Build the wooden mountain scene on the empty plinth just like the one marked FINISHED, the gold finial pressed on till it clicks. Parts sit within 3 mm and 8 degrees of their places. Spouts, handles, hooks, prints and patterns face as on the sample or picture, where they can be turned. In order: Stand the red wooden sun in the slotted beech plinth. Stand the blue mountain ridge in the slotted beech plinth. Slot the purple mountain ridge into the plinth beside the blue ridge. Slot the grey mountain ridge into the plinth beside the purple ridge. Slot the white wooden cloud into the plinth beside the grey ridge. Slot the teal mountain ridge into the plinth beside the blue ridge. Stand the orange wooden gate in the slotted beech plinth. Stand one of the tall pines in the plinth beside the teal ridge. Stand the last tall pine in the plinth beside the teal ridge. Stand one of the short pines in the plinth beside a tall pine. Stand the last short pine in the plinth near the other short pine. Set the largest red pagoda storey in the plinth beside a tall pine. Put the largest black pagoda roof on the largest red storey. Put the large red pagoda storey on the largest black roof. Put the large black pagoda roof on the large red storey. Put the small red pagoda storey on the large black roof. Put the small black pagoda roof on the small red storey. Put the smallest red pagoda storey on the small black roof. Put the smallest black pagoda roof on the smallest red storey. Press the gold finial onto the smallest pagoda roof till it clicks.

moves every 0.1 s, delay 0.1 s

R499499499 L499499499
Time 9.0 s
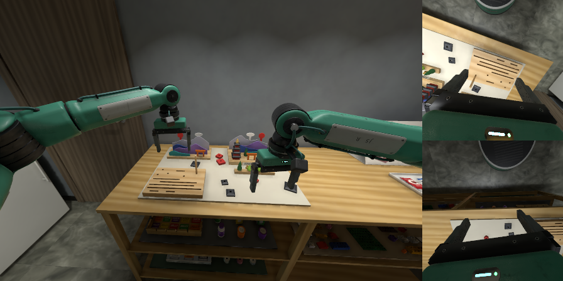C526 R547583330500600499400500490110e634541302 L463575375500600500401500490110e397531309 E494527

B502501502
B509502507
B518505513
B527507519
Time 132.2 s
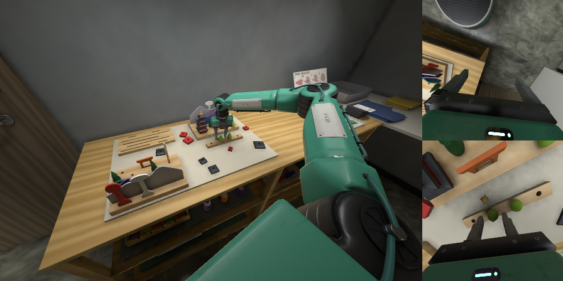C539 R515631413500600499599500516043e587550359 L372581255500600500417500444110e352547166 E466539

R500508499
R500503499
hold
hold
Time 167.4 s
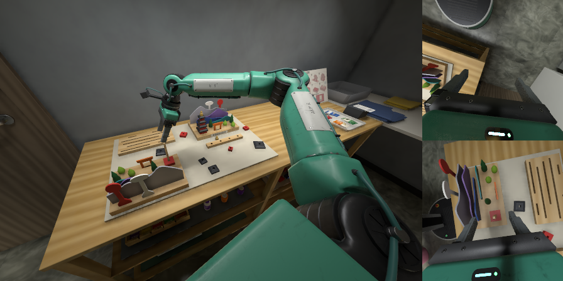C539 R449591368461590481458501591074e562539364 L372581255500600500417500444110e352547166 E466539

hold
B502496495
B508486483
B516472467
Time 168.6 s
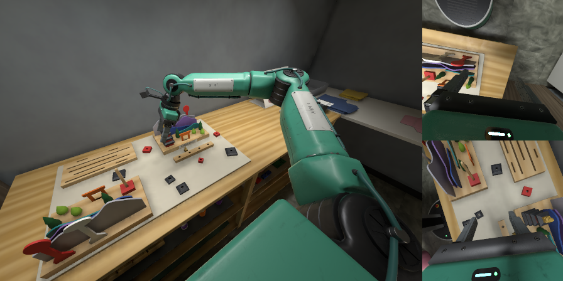C539 R449591368461590482458500591074e563539365 L372581255500600500417500444110e353547167 E466539

hold
hold
hold
hold
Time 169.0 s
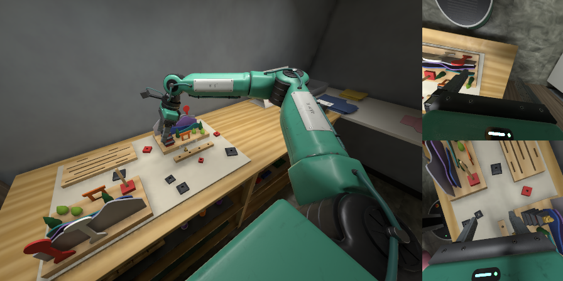C539 R449591368461590482458501591074e562539364 L372581255500600500417500444110e352547166 E466539

E503500
E522500
E551500
E578500
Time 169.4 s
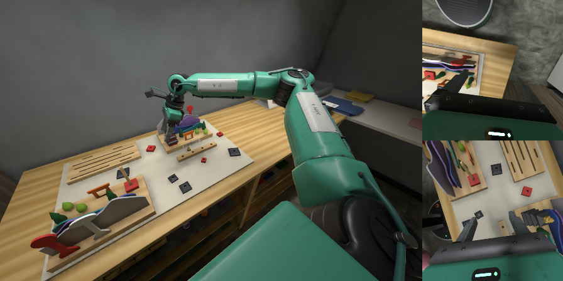C539 R461591371460590485466501594074e573539359 L375581265500600500413500451110e348547179 E470539

E589500
E577500
hold
hold
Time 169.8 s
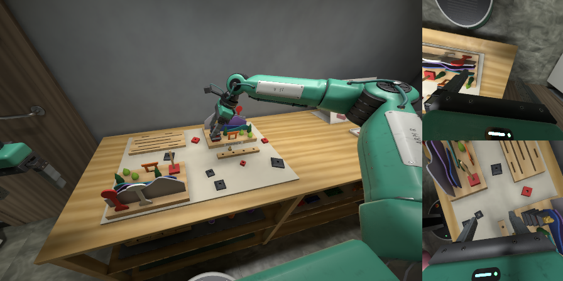C539 R509591377457590499498501600074e612539328 L394581304500600500402500482110e340547231 E489539

hold
hold
hold
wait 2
R504496499500498500500
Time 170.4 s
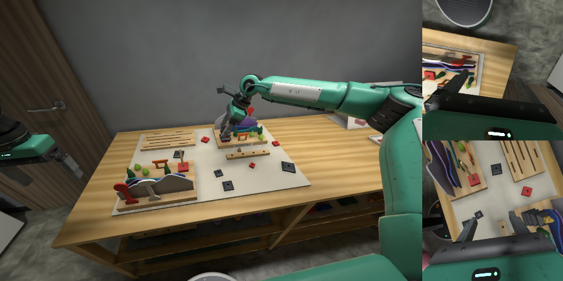C539 R513591376457590500501501600074e614539325 L396581307500600500401500484110e340547235 E491539

R509493498500496500500
R517495497500493500500
R525499495500490500500
R534505494500485501500
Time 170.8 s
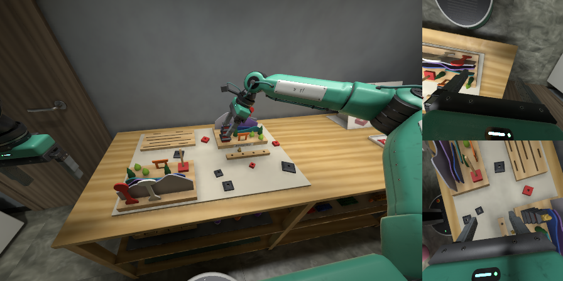C539 R520590375457590496491501600074e618540323 L396581307500600500401500484110e340547235 E491539

R543511492500481500500
R548515491500479500500
R549517491500478500500e520514486
R550520492500478500500e517512487
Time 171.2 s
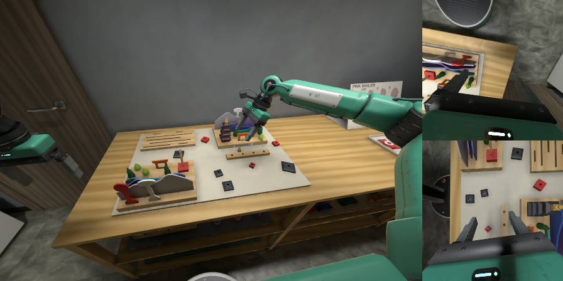C539 R540596372460590483461500592074e628547316 L396581307500600500401500484110e340547235 E491539

R550521492500478500500e515512488
R549522492500478500500e512511490
R549522492500478500500
R549523492500479499500
